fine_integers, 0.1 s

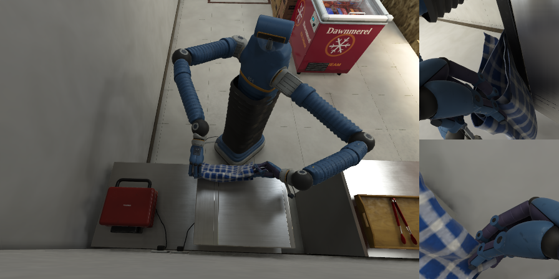R 853 349 1305, 42 29 -86, 60 62 50, 0, tips 15 28 144, 25 43 143, 9 44 144, -10 42 138. L 651 526 1313, 79 -51 -33, 61 68 41, 0, tips 15 -37 144, 23 -50 141, 2 -44 141, -10 -35 58. Camera 1007 640 2267, -30 -37 -88, -77 64 0
85343,34866,130507,10752,25674,6442,29,1524,2805,14434,2502,4311,14331,908,4357,14360,-1049,4179,13775,65097,52638,131279,9288,16661,-841,0,1505,-3695,14395,2299,-5005,14107,233,-4406,14129,-951,-3531,5802

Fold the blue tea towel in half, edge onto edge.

86277,35903,129695,10659,25429,6831,0,1741,6225,13942,1733,2585,13266,565,3151,13652,-1039,4213,13705,66097,53857,130385,8928,17302,-1322,0,1742,-6802,13722,2032,-3746,13529,515,-3081,13319,-954,-3538,5804
